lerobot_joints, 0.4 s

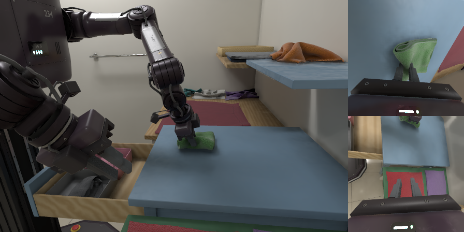R joints 101 96 -115 130 -42 -2 22, 430 -263 292, 45 43 -78, 86 0 50, 24. L joints 92 -2 -125 71 -77 -9 -19, 550 94 180, 26 41 -87, 0 91 42, 14. Torso joints 736. Base. Camera 585 -579 510, -14 93 -33, 99 14 -4
{"right_j1.pos": 101.3, "right_j2.pos": 96.5, "right_j3.pos": -115.4, "right_j4.pos": 129.7, "right_j5.pos": -42.0, "right_j6.pos": -1.5, "right_j7.pos": 21.6, "right_grip.pos": 22, "left_j1.pos": 92.1, "left_j2.pos": -1.5, "left_j3.pos": -124.9, "left_j4.pos": 70.7, "left_j5.pos": -76.6, "left_j6.pos": -8.8, "left_j7.pos": -18.5, "left_grip.pos": 12, "t1.pos": 735.5, "forward.pos": 0.0, "left.pos": 0.0, "turn_left.pos": 0.0}

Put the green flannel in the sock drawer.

{"right_j1.pos": 102.4, "right_j2.pos": 96.5, "right_j3.pos": -116.6, "right_j4.pos": 129.7, "right_j5.pos": -42.0, "right_j6.pos": -1.6, "right_j7.pos": 21.5, "right_grip.pos": 22, "left_j1.pos": 92.0, "left_j2.pos": -1.3, "left_j3.pos": -124.8, "left_j4.pos": 70.7, "left_j5.pos": -76.3, "left_j6.pos": -8.8, "left_j7.pos": -18.8, "left_grip.pos": 8, "t1.pos": 781.1, "forward.pos": 0.0, "left.pos": 0.0, "turn_left.pos": 0.0}
